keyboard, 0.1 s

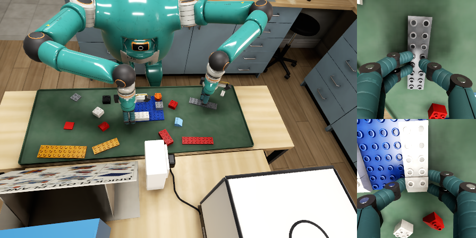R -106 747 487, 1 100 2, 15 2 -99, 27, tips 0 -22 145, 12 22 146, -12 22 146. L 209 750 596, 0 100 1, -21 1 -98, 8, tips 0 12 145, 12 -13 146, -12 -13 147. Base. Camera 778, 10 83 54, 99 -12 0

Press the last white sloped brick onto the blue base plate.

R> r1 z2 thumb 0 -8 2 index 0 7 1 middle 0 7 1 L> x8 thumb 0 -2 -1 index 0 2 0 middle 0 2 -1
